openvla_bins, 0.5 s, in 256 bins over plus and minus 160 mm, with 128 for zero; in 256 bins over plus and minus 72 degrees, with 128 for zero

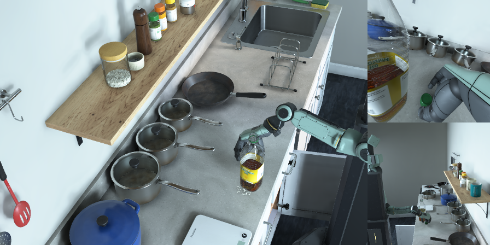R 265 153 1883, -7 92 37, -93 -20 31, 36, tips 20 18 149, 20 93 150, 8 52 89, -13 49 80. Camera 1429, -6 -74 -67

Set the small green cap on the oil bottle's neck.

129 135 135 128 128 129 51 128 133 128 128 122 128 128 128 128 128 128 128
